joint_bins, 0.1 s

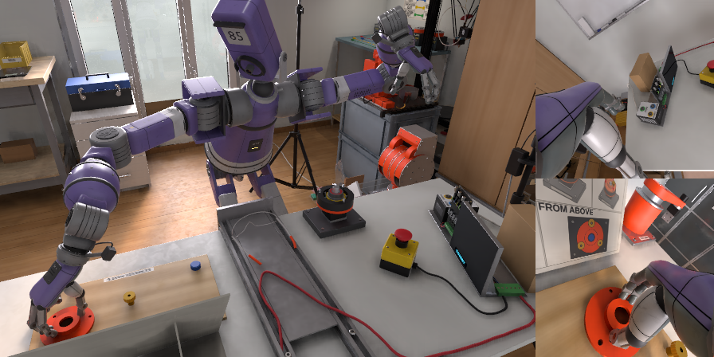R joints 116 73 -88 64 57 -66 68, 539 -646 31, 0 0 -100, 39 -92 0, 46, tips 15 15 124, 24 76 125, 7 77 125, -10 40 61. L joints 152 82 -61 119 89 -115 51, 380 372 335, 0 0 -100, -94 -34 0, 96, tips 15 12 123, 21 -106 124, 4 -106 125, -13 -107 122. Torso joints 296. Base. Camera 1212 -469 688, -79 35 -50, 41 91 -1

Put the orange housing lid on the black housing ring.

128 128 128 128 128 128 128 82 128 128 128 128 128 128 128 128 128 128 128 128 128 128 128 128 128 128 128 255 128 128 128 128 128 128 128 128 128 128 128 128 128 128 128 128
